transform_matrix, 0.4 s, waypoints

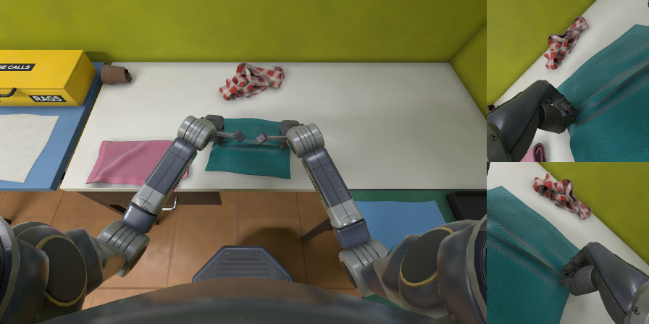R 506 -135 798, 4 0 -100, 100 -3 4, 2, tips 15 34 125, 21 50 125, 2 51 126, -13 48 122, -28 49 109. L 525 83 799, 4 -1 -100, -99 13 -4, 2, tips 15 -35 125, 21 -51 126, 2 -53 126, -13 -48 122, -28 -49 110. Base. Head 0 62. Camera 95 0 1440, 47 0 -88, 0 -100 0
right matrix: 0.025 0.999 0.038 0.506 1.000 -0.025 0.000 -0.135 0.001 0.038 -0.999 0.798; gripper: 0.002; thumb: 0.015 0.034 0.125; index: 0.021 0.050 0.125; middle: 0.002 0.051 0.126; ring: -0.013 0.048 0.122; little: -0.028 0.049 0.109
left matrix: -0.130 -0.991 0.043 0.525 -0.992 0.130 -0.009 0.083 0.004 -0.043 -0.999 0.799; gripper: 0.002; thumb: 0.015 -0.035 0.125; index: 0.021 -0.051 0.126; middle: 0.002 -0.053 0.126; ring: -0.013 -0.048 0.122; little: -0.028 -0.049 0.110
base: 0.000 0.000 0.000
head: -0.001 1.083

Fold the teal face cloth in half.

right matrix: 0.027 0.999 0.033 0.506 1.000 -0.027 -0.003 -0.136 -0.002 0.033 -0.999 0.798; gripper: 0.000; thumb: 0.020 0.072 0.106; index: 0.018 0.029 0.115; middle: 0.005 0.041 0.120; ring: -0.013 0.047 0.122
left matrix: -0.129 -0.991 0.035 0.525 -0.992 0.129 -0.006 0.084 0.002 -0.036 -0.999 0.799; gripper: 0.000; thumb: 0.020 -0.073 0.107; index: 0.019 -0.029 0.116; middle: 0.005 -0.040 0.120
head: -0.001 1.081
